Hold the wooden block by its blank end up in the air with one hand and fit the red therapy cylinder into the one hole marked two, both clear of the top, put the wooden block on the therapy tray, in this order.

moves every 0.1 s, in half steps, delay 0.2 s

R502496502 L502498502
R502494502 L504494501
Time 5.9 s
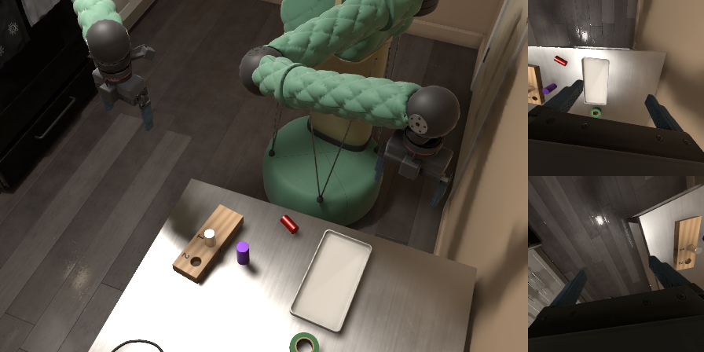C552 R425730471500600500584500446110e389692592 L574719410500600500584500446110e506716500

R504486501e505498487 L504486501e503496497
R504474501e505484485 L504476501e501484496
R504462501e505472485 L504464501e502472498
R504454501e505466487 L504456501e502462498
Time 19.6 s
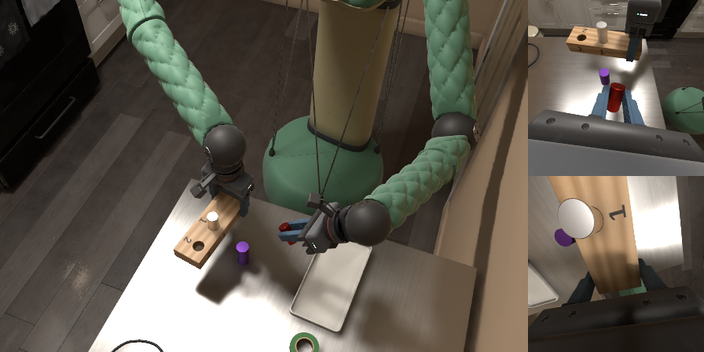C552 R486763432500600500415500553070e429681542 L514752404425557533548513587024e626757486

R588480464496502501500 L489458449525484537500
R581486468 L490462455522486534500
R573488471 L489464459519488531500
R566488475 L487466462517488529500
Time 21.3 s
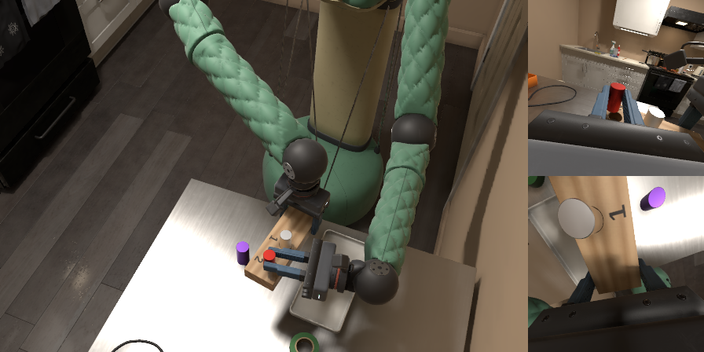C552 R523758416500600500415500553070e459681525 L504740383403500525525500597024e602760488

hold
L502500510
R500494502 L504504516
L505508515
L503506512
L502506508
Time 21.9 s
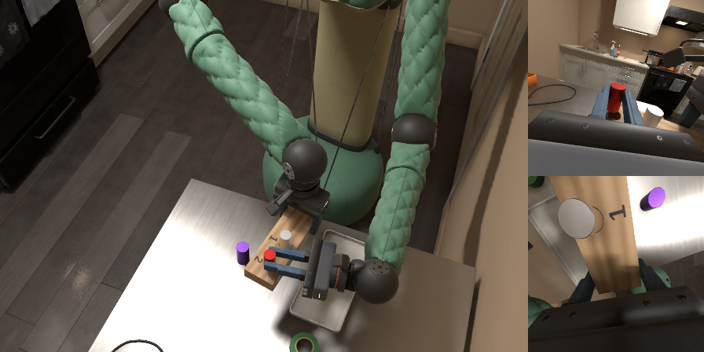C552 R523758415500600500415500553070e459681525 L504742385403500525525500597024e603761490

L499504506
hold
hold
hold
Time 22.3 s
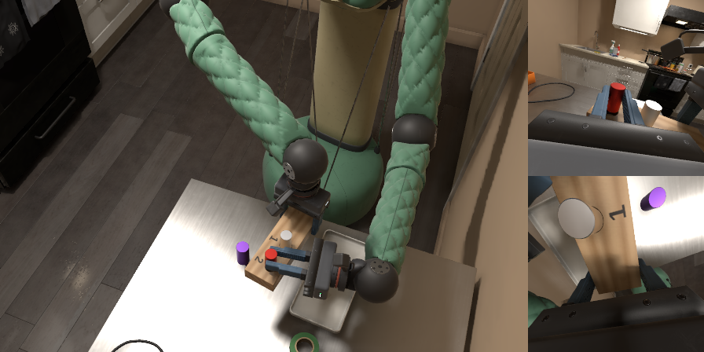C552 R523758415500600500415500553070e459681525 L504743386403500525525500597024e603762490

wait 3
L500498502502500498500
L500500502
L500504502502500498500
L498506502
L498510502
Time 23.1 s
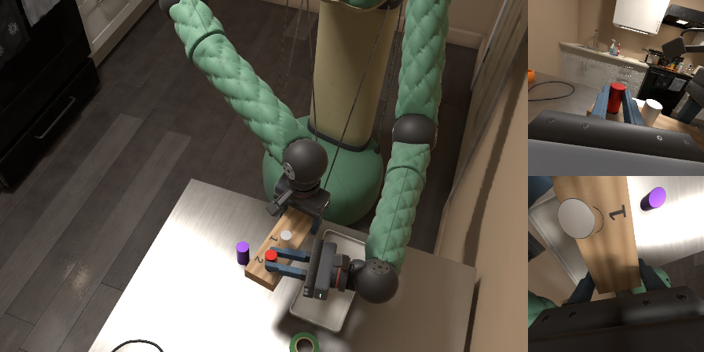C552 R523758415500600500415500553070e459681525 L505744386403500525525499597024e603762490

L499512504
L501514504
L501510504
L499504504
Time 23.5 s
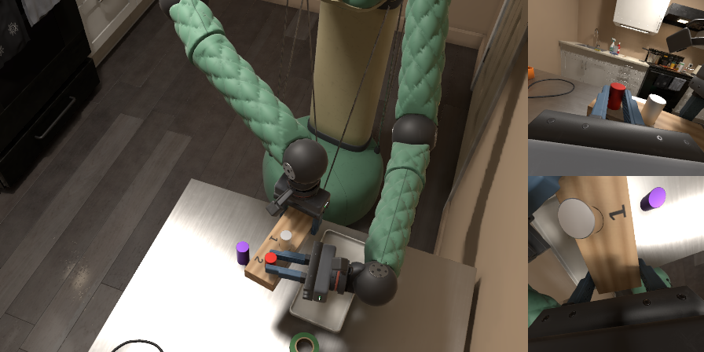C552 R523758415500600500415500553070e459681525 L505747386403501525525499597024e603762490

hold
hold
hold
hold
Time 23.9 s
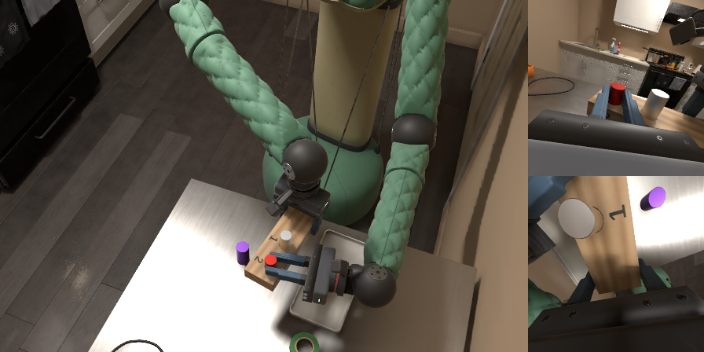C552 R523758415500600500415500553070e459681525 L504749386403501525525499597024e603763491

hold
hold
hold
L501494504500500500515
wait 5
R499494504497500503500 L508496500
L524494497
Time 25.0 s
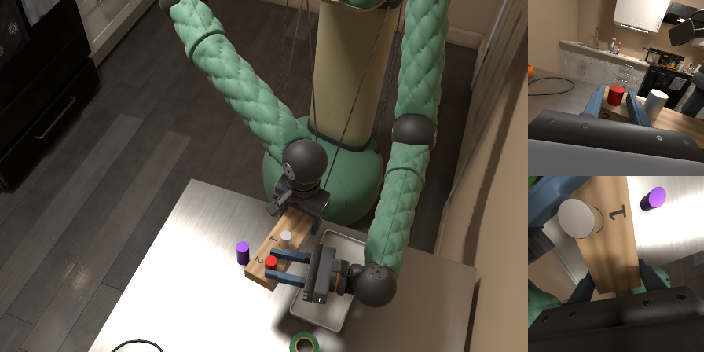C552 R523758415500600500415500553070e459681525 L505749386403501525525499597039e603763491

R507498503 L543492490
R518504500498498500500 L558488485
R534514498498496500500 L567484477
R548520495498494502500 L571480468
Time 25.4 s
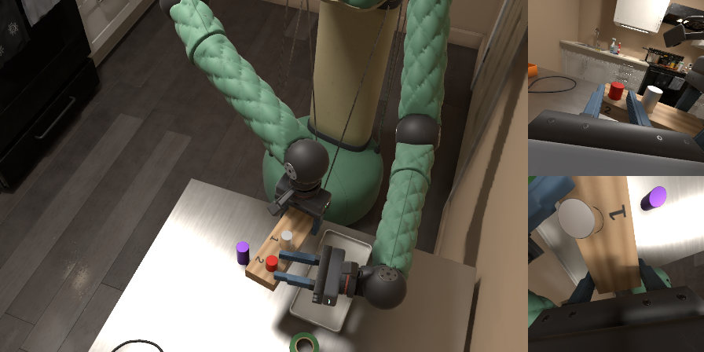C552 R525759415499600500415499553070e461682524 L512748383403501525525499597039e607762490

R560528495497494503500 L568478464
R564530494496492501500 L560480468
R562532494496492501500 L548480475
R559530497496492501500 L538482479
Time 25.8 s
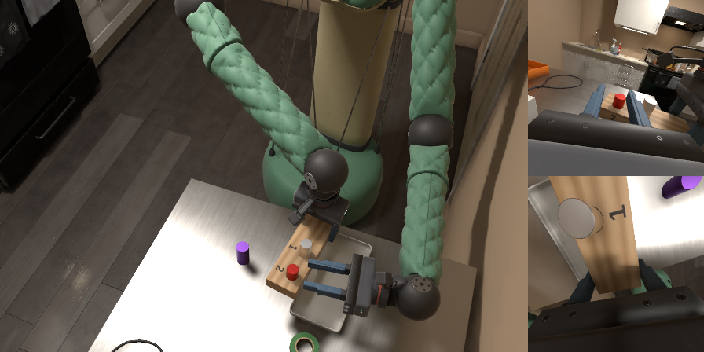C552 R536766414499600500413499549070e471686521 L527745376403501525525499597039e613757485

R549528497497494503500 L524488487
R536526498498496502500 L509492496
R533526499498496500500
R525522501
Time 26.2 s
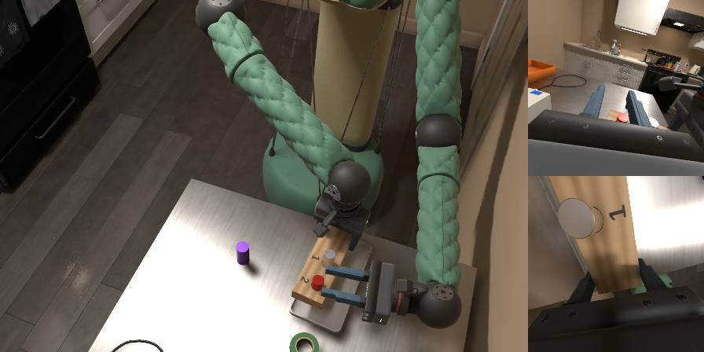C552 R547774412498600500411498545070e482690519 L532743372403501525525499597039e615754482

R517510502496498501500
hold
L501496504
hold
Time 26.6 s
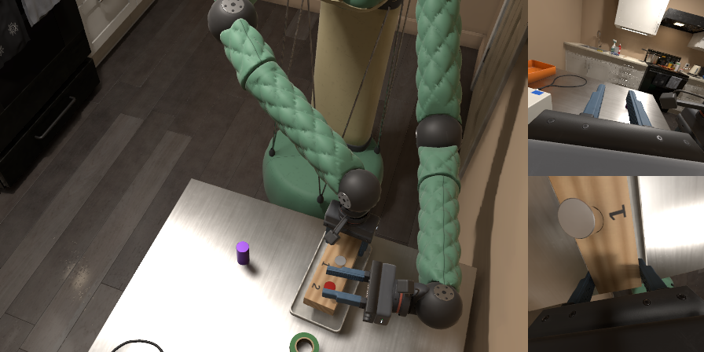C552 R551778412498600500410499543070e486692519 L532743372403501525525499597039e615754482

hold
R500506502
R498516502
R498520502
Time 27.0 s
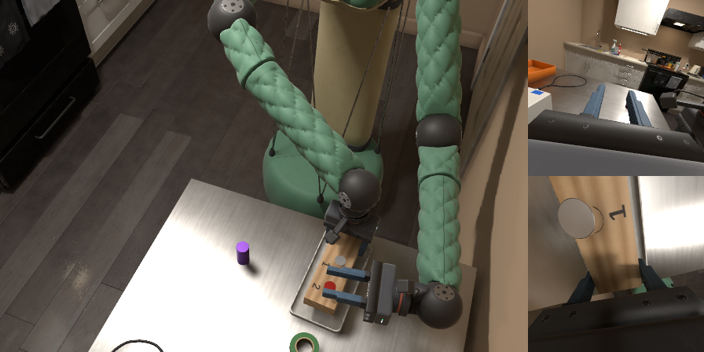C552 R551778412498600499410499543070e487693519 L532743372403501525525499597039e615754482

R498516502
R498514502 L499494504
R498510502
R498506502498500498500
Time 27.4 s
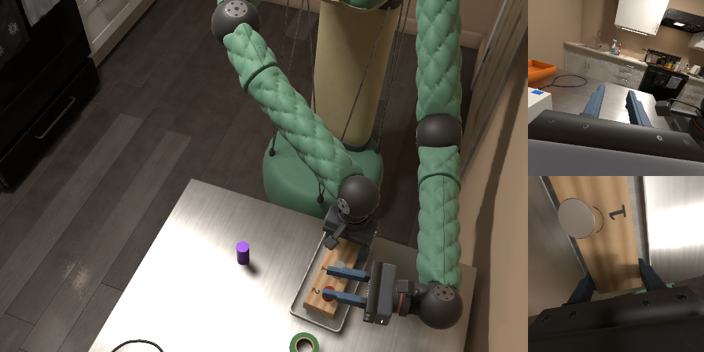C552 R551783412498600500410499543070e488696519 L532743372403501525525499597039e615754482

R498504502
R497500503
hold
hold
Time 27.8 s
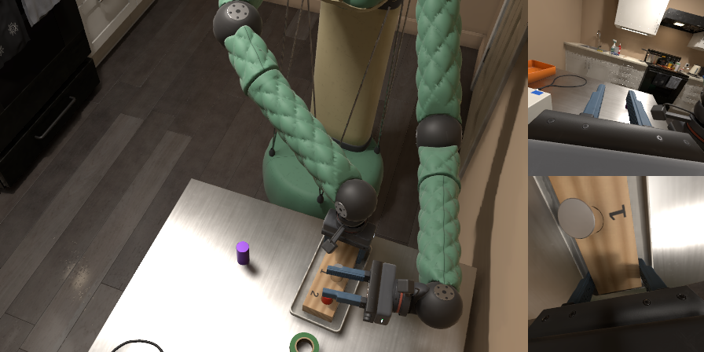C552 R550785411499600499410500543070e489697519 L532743372403501525525499597039e615754482

R499498504500500500512
hold
hold
hold
R501484504
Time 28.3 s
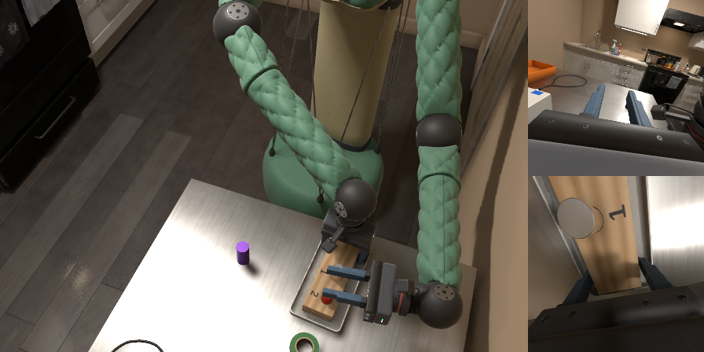C552 R550786411499600500410500543082e489697519 L532743372403501525525499597039e615754482

R501464504
R498438502500500500516
R498420502
R501408504
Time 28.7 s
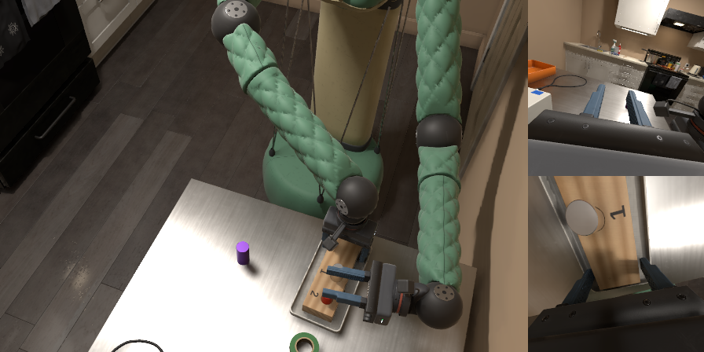C552 R550780411499600500410499543098e487694519 L532743372403501525525499597039e615754482

R501406504
R499412504
R501428504
R501452504
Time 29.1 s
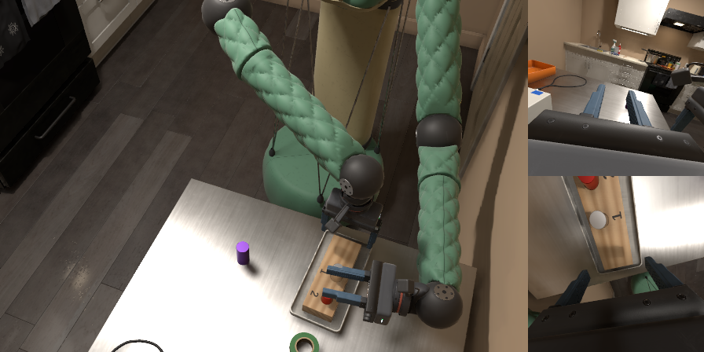C552 R550762411499600499410500543098e482684518 L532743372403501525525499597039e615754482

R501474504
hold
hold
hold
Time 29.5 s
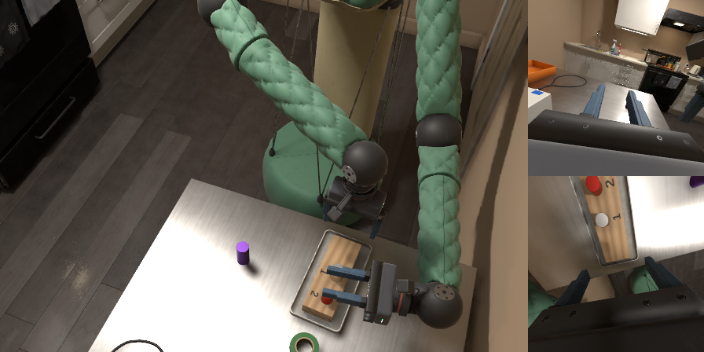C552 R551756411499600500410499543098e481680518 L532743372403501525525499597039e615754482

hold
hold
hold
hold
R498496502
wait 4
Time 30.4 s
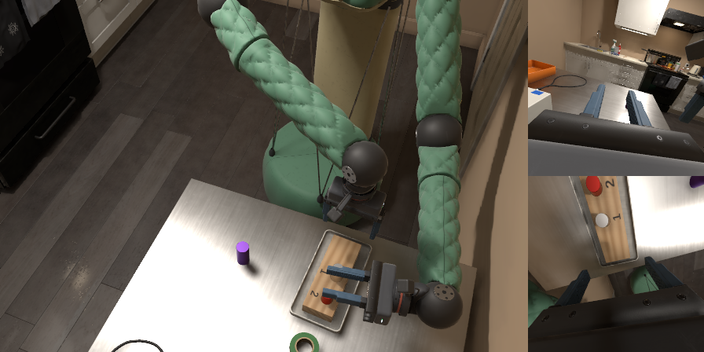C552 R550756411499600500410499543098e481680518 L532743372403501525525499597039e615754482

hold
hold
hold
hold
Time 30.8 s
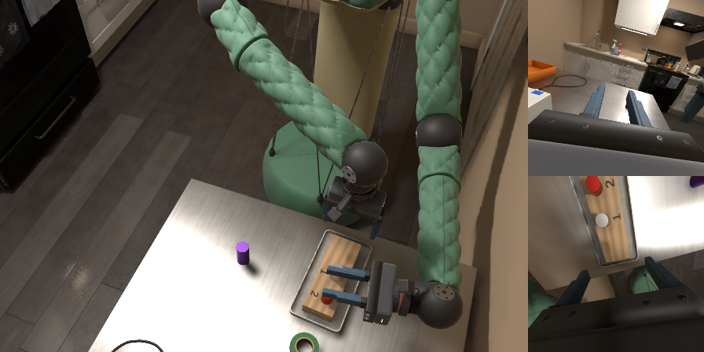C552 R550756411499600500410499543098e481680518 L532743372403501525525499597039e615754482

done
